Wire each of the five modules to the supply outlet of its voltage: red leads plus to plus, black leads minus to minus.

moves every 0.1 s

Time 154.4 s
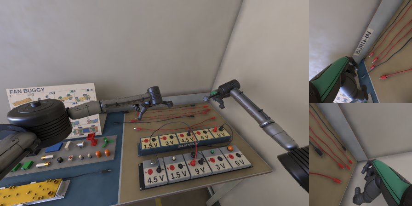C536 R598609390544589505488500599026t516517608i517572608m507543574r490540566l478539560e596575281 L476609364457590488526500404030t516485609i516424609m507456575r490460566l478461560e433555297 E500531

R507533490491504502500t501509498i501495500 L498534487492495495500t501490497i501509499
R504544494493503502500i501496500 L499544492494496496500t501489499i500505500
R503540497495502501500t500498500i500497499 L500539495496497497500t501495500i500501500
R502532498496501501500t500507497i501489495m500500498r500500498l501500498 L500532497497498498500t500498498i501506497m500500498r500500499l500500499
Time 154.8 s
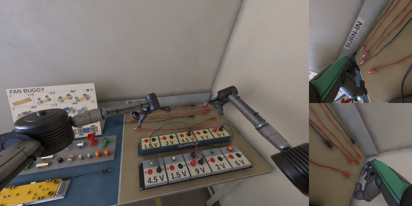C536 R600622387542591494492510599015t517525606i518567608m507543574r490540566l478539560e592577282 L475622360463591478531490406016t517475607i517431608m507456575r490460566l478461560e434563296 E500531

R501525498t500501500i500499500m500501500r499500500l501500500 L500526498498499498500t499505500i500503500m499500500r500500501l501500500e505508498
R500520498t500502501m500500501r500500501 L500520499t500500501
R500517499r500500501l500500501 L500516499t501495499i501504499m500501500r500500499
R500511500500500500500 L500511499t502484494i503514493m500500497r500500497l500500498
